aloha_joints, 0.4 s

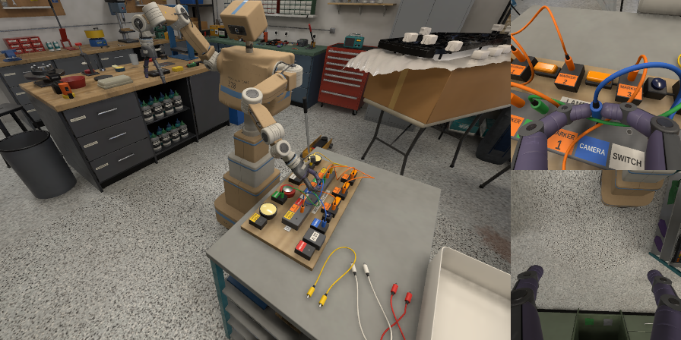R joints 147 10 -146 67 -85 64 31, 430 -291 1224, 2 0 -100, 0 100 0, 126, tips 0 -74 146, 0 74 147. L joints 82 -13 107 83 28 24 30, 347 630 916, -24 74 -63, 95 30 -2, 8, tips 0 13 130, 0 -11 132. Torso joints 527. Base. Camera 1089 846 1551, -64 -48 -60, -60 80 0
[1.433, -0.227, 1.865, 1.456, 0.493, 0.411, 0.515, 0.06, 0.000, 0.013, 0.130, 0.000, -0.011, 0.132, 2.573, 0.171, -2.540, 1.164, -1.478, 1.113, 0.546, 1.00, 0.000, -0.074, 0.146, 0.000, 0.074, 0.147, 0.527, 0.000, 0.000, 0.000]

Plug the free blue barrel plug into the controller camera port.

[1.419, -0.250, 1.875, 1.460, 0.478, 0.407, 0.542, 0.00, 0.000, 0.002, 0.124, 0.000, 0.007, 0.121, 2.572, 0.170, -2.541, 1.162, -1.478, 1.114, 0.546, 1.00, 0.000, -0.074, 0.146, 0.000, 0.074, 0.147, 0.527, 0.000, 0.000, 0.000]
